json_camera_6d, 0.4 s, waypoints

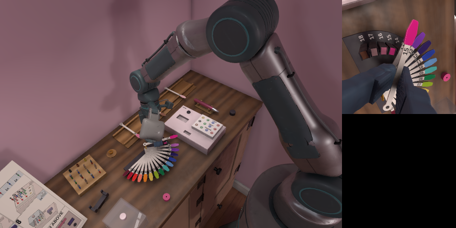R -49 105 848, 14 87 47, 24 43 -87, 7. Camera 768, -6 -68 -73
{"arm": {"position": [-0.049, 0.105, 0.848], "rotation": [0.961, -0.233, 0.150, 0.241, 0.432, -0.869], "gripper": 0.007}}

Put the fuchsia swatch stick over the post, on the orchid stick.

{"arm": {"position": [-0.048, 0.105, 0.849], "rotation": [0.961, -0.233, 0.150, 0.241, 0.432, -0.869], "gripper": 0.007}}
